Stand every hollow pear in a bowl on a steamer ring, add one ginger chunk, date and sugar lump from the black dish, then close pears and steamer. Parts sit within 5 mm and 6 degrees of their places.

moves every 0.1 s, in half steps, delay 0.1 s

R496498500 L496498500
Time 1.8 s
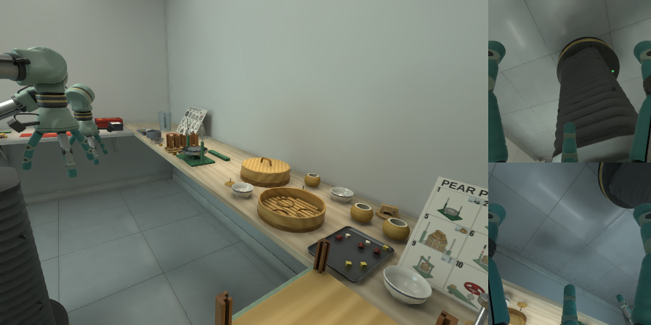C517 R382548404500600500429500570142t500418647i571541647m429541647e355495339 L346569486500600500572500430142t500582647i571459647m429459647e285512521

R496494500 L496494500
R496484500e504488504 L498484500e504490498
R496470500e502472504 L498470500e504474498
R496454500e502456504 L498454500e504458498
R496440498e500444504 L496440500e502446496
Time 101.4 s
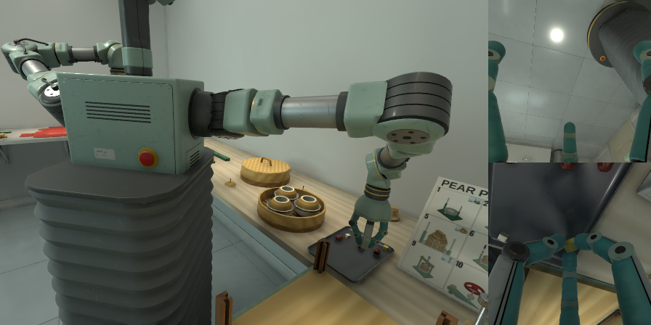C517 R590592397501600500549500413012t500486647i513507647m488507647e562497343 L377528502500600500599500484142t500582647i571459647m429459647e316480469

R420426594498512500500
R410452604500512502500
R407472608500512502500
R407488608500512502500
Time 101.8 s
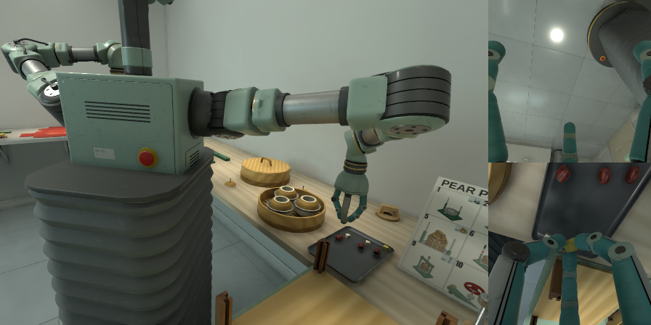C517 R578583413500600500544500410012t500486647i513507647m488507647e566496349 L377528502500600500599500484142t500582647i571459647m429459647e316480469

R407494608500514500500e556544592
R405496608500514500500
R405498608500514500500
R405496608502514502500
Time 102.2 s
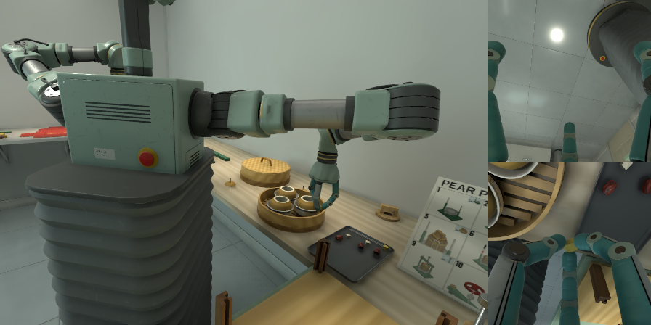C517 R563582430500600499537499407012t500486647i513507647m488507647e575503364 L377528502500600500599500484142t500582647i571459647m429459647e316480469

R405500608500514502500
R408508606502514502500
R412520600500512500500
R426534583500510500500
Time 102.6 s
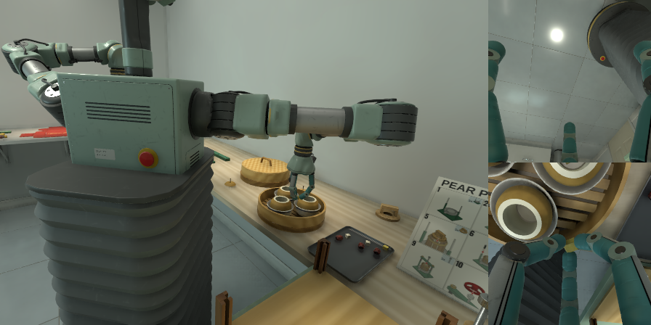C517 R547584449500600499530500405012t500486647i513507647m488507647e581511386 L377528502500600500599500484142t500582647i571459647m429459647e316480469

R443540565500508500500
R464536540
R481526519
hold
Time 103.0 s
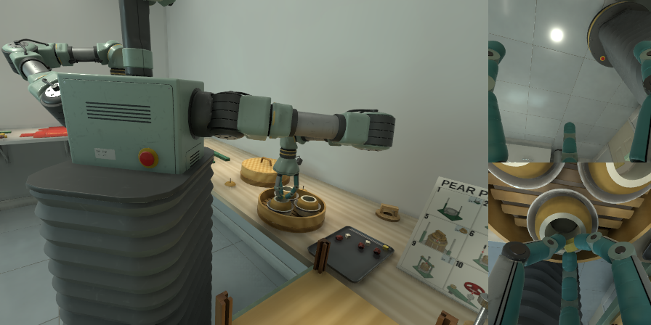C517 R542590456500600499527499404012t500486647i513507647m488507647e582517400 L377528502500600500599500484142t500582647i571459647m429459647e316480469

hold
R498500498
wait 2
Rt500502499i498498499m503498499
Rt500501500i499499500m501499500
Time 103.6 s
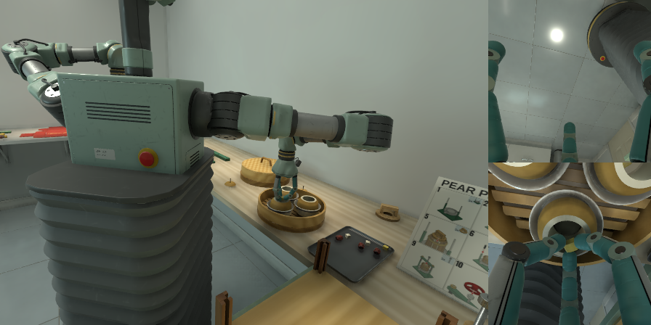C517 R541591456499600500527500404012t500486647i513507647m488507647e582517400 L377528502500600500599500484142t500582647i571459647m429459647e316480469

Rt500499500i501500500m499500500
Rt500498500i502501500m498501500
Rt500497500i503502500m497502500
Rt500496500i504502500m496502500
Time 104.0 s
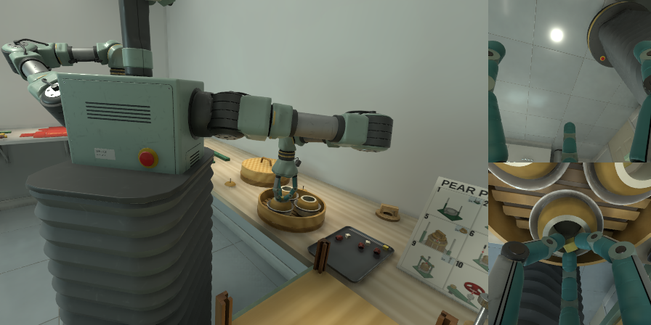C517 R541591456499600500527500404016t500484647i514508647m486508647e582517400 L377528502500600500599500484142t500582647i571459647m429459647e316480469

Ri502502500
hold
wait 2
R500492498
R502486496
